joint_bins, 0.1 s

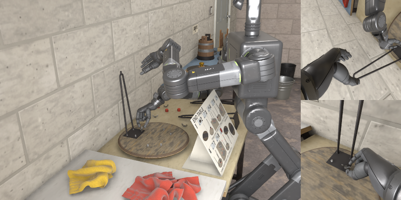R joints 14 23 -22 94 19 -53 51, 518 -173 55, 14 44 -89, 95 -30 1, 8, tips 15 31 124, 15 63 125, 7 44 74, -10 40 66, -21 39 59. L joints 81 6 -75 100 40 -66 -24, 492 -157 373, 82 1 -57, 10 98 16, 81, tips 15 2 124, 21 -95 125, 4 -94 125, -12 -95 122, -28 -96 107. Torso joints 330. Base. Camera 381 1360 818, 5 -93 -37, -100 -4 -4

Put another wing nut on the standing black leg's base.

131 128 127 132 124 118 129 20 128 128 128 128 128 128 128 128 128 128 128 128 128 128 128 128 128 128 128 128 128 128 215 128 128 128 128 128 128 128 128 128 128 128 128 128 128 128 128 128 128 128
